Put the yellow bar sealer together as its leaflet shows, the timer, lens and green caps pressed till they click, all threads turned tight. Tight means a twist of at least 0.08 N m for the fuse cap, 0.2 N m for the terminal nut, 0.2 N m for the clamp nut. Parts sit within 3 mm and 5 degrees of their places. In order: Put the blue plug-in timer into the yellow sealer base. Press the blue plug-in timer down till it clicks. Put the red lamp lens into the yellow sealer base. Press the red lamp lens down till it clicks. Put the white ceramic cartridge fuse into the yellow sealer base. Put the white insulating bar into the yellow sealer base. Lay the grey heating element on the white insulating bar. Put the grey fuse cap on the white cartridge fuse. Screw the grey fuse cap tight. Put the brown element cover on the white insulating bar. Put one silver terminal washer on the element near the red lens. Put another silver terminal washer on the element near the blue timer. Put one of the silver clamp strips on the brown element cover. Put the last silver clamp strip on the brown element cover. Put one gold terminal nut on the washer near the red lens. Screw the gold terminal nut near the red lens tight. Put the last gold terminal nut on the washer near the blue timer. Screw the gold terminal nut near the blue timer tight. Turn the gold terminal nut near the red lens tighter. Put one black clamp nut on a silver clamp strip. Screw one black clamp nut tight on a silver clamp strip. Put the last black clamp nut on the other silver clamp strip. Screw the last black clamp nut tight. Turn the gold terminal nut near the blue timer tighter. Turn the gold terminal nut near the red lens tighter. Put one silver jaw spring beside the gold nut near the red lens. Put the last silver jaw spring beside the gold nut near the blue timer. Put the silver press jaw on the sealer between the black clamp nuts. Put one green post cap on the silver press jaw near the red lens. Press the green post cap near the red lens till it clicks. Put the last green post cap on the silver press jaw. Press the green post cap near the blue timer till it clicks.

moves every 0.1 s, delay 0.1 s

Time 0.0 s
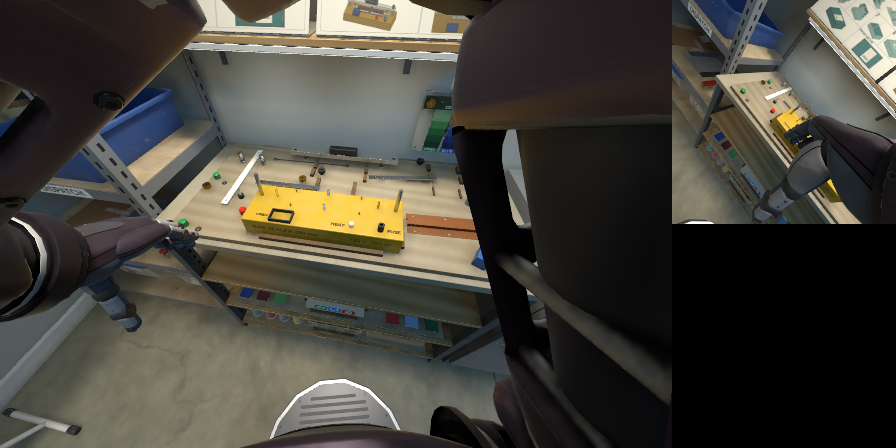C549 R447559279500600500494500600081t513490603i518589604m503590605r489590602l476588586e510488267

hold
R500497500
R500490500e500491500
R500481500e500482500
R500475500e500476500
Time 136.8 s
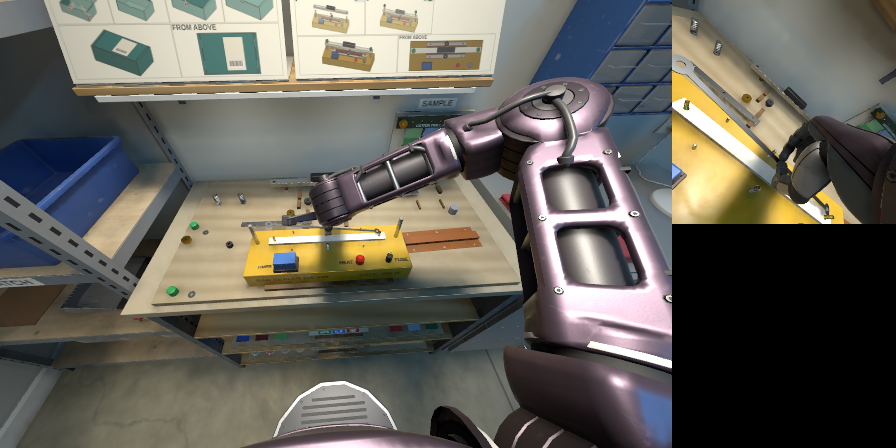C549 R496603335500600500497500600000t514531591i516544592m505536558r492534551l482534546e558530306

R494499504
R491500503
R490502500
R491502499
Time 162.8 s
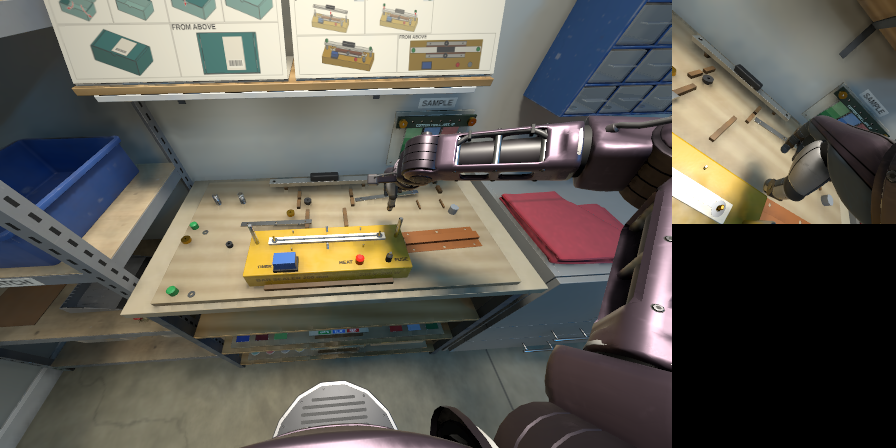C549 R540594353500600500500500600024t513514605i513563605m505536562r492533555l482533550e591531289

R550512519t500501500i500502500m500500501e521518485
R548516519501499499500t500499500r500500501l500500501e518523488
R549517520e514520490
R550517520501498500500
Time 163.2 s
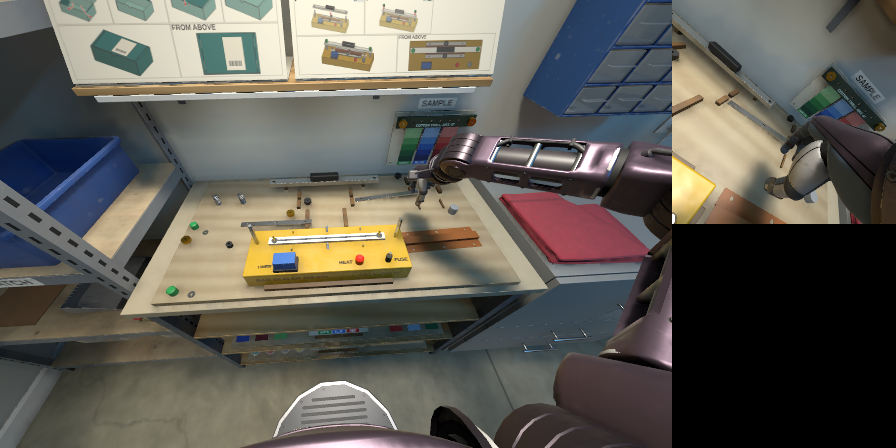C549 R560600360500600500498500600024t512514605i513564605m505536563r492533555l482533550e598539284

R549516519
R549517519
R549517519500499499500
R549517519
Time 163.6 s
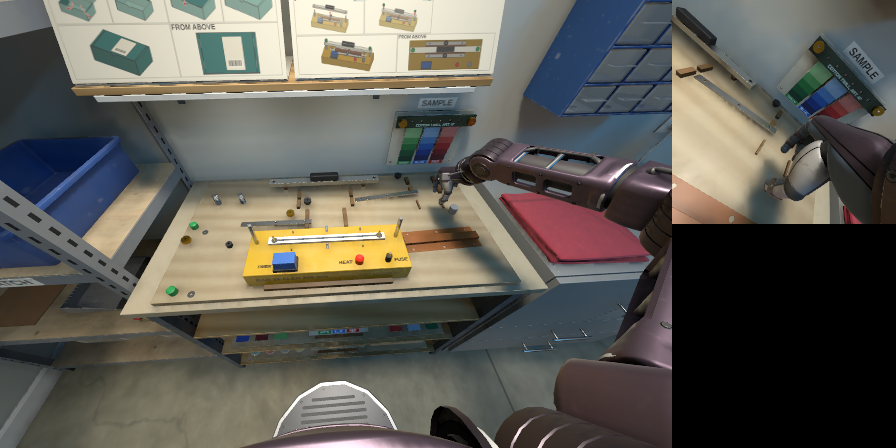C549 R579607368500600500497500600024t512514605i513565605m505536563r492533556l482533550e599544283

R547516518500498499500
R538513515
R528509511
R515504505
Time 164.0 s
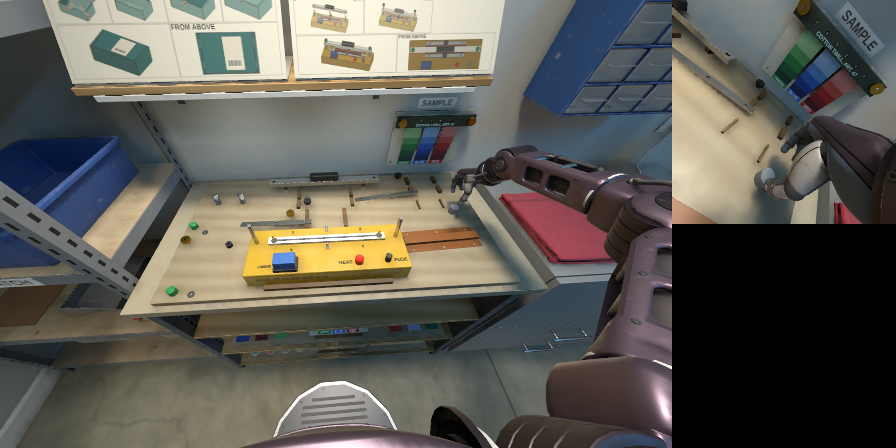C549 R595612374500600499495501600024t512514605i513565605m505536563r492533556l482533550e597551287

hold
R499499499501500500500
hold
R499499499
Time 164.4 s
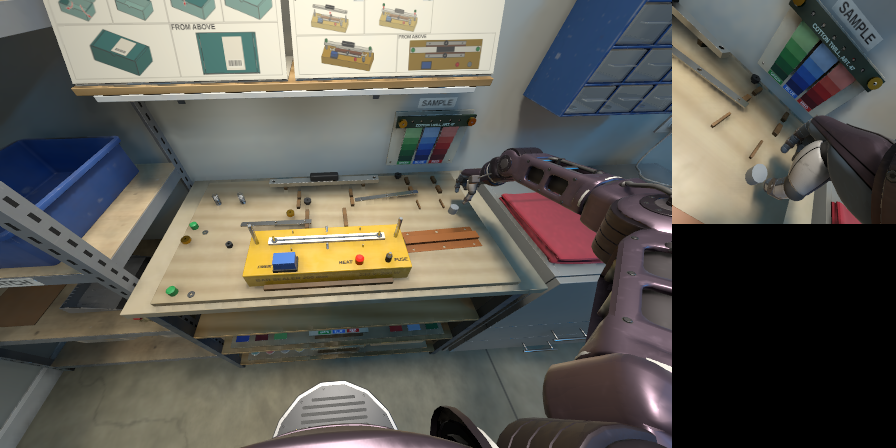C549 R597613375500600500495500600024t512514605i513565605m505536563r492533556l482533550e596552287

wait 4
R498506498500502500500
R498514498500505500500e498501502
R498522498500506500500
R498522498500506500500
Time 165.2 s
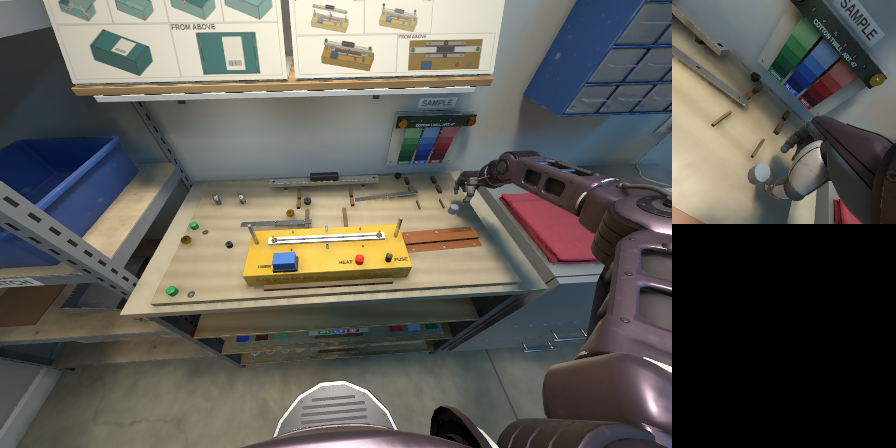C549 R597616375500600500499500600024t512514605i513565605m505536563r492533556l482533550e596553288

R498520498500504500500
R499515498
R499510499
R499507498500500499500
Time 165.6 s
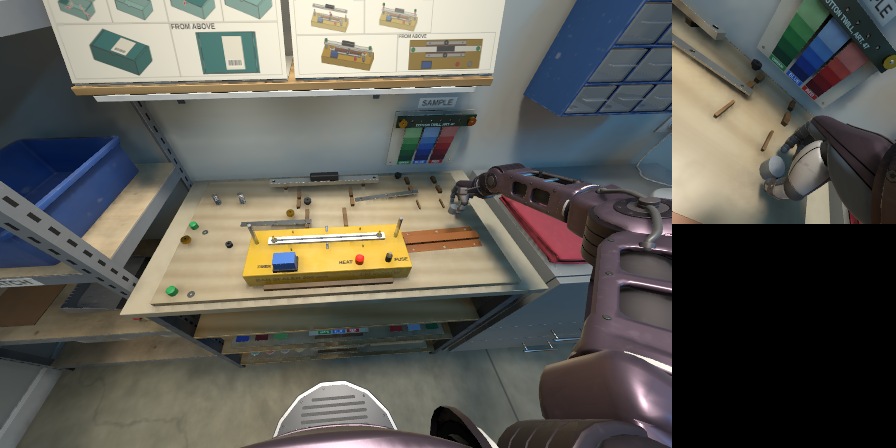C549 R597624374500600500503500600024t512514605i513565605m505536563r492533556l482533550e594556289

hold
hold
R499499499
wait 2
Rt500506500i500495500
hold
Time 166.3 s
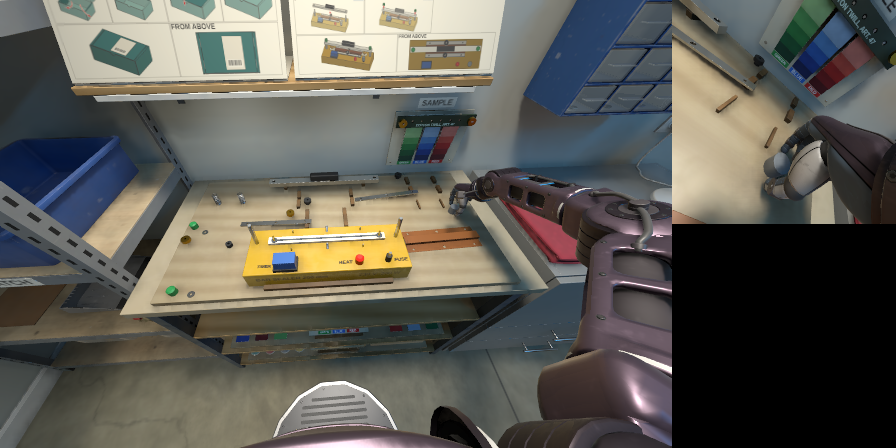C549 R597625374501600500503500600024t512514605i513565605m505536563r492533556l482533550e594556289

Ri500495500
Rt500505500i500495500
Rt500504500i500495500
Rt500504500i500495500
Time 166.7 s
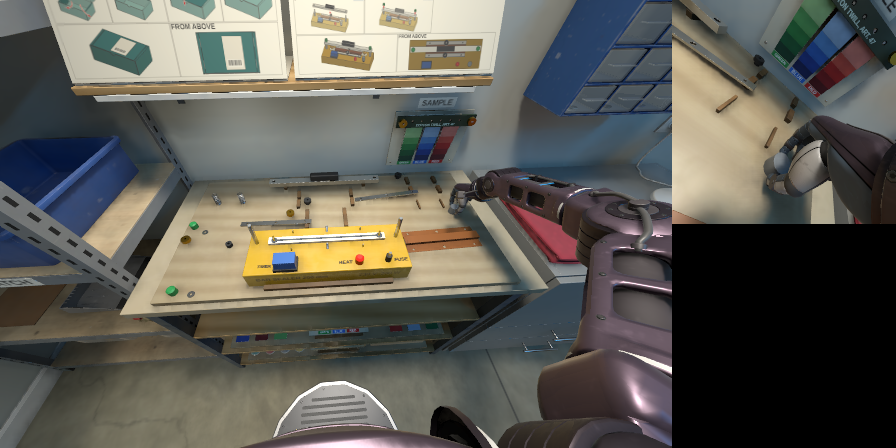C549 R597625374501600500503500600014t513521605i513558605m505536563r492533556l482533550e594556289

Rt500505500i500495500
Rt500501500i500498500
R499499499t501505498i501494498m500500499r500500499l500500499
Rt501509497i502491497m500500497r500500497l500500498
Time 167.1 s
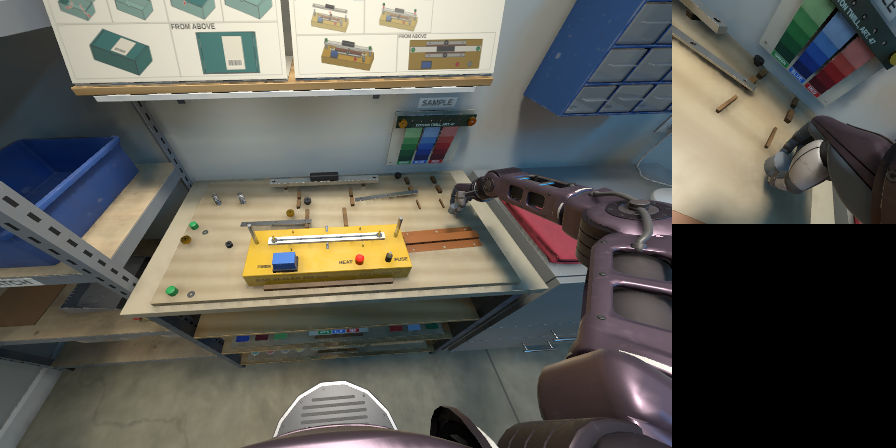C549 R597625374501600500503500600012t513522605i513556606m505536563r492533556l482533550e594556289

Ri501491497
Rt501510498i501491498m500500497l501500498
Rm500500497r500500498l501500498
R499497499r500500498
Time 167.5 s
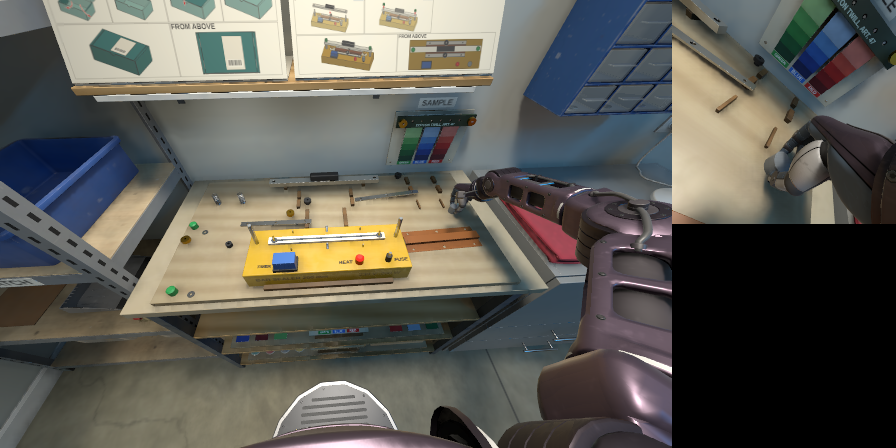C549 R597625374501600500503500600010t513523604i513555605m505536559r492533553l483533548e594556289

R499494499t500509498m500500497r500500498l500500498
R499489499
R499485498m500500497r500500498l500500498
R497479497500499501500
